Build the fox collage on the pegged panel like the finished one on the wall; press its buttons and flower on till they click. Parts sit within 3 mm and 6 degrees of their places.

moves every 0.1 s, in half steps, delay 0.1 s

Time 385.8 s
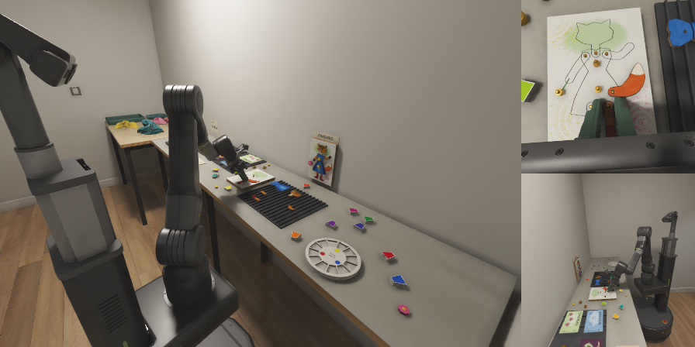C524 R481629525537588528561500421017e443522437

hold
R500496498
R500488498
R505472495
R514458488502502500516
R539450472502504500500
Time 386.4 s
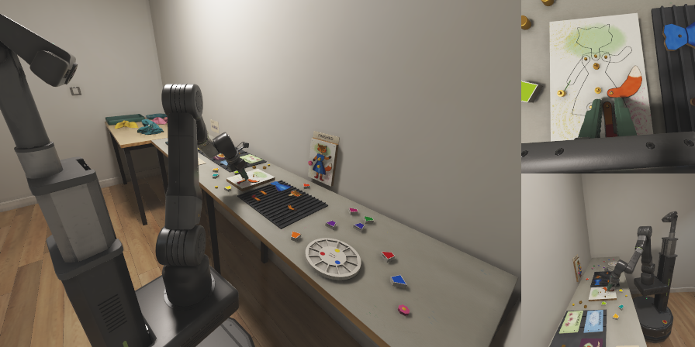C524 R482625524537588528561500420017e443521436

R562452458500504500500
R576462449500506498500
R583474446500508498500
R585482444500508498500
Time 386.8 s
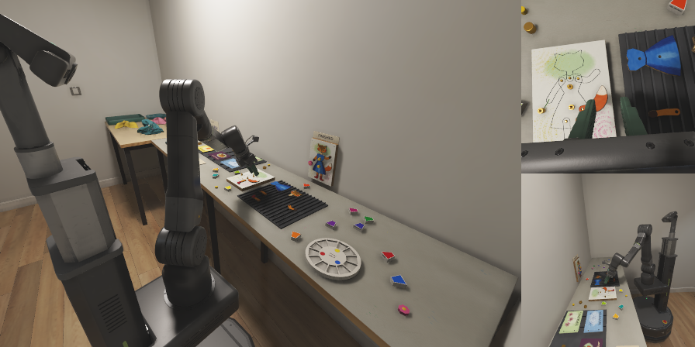C524 R496616515539588528557500418033e446518426

R585490442500506498500
R585496442500506498500
R585502442500508498500
R583508444500508498500
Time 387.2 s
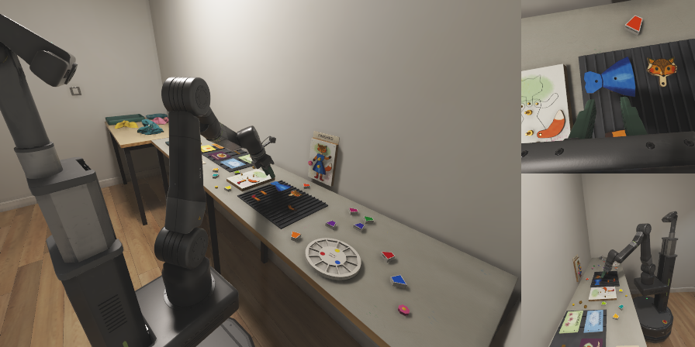C524 R515614503541588526553501415033e450516420

R581514443500508498500
R576524449500508498500
R567534455500506498500
R546536470500504498500
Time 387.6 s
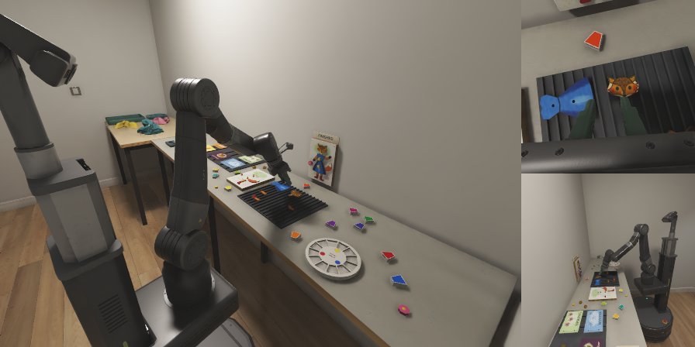C524 R532619491543587524548500413033e456517420

R524532482
R507520493
hold
R500500500
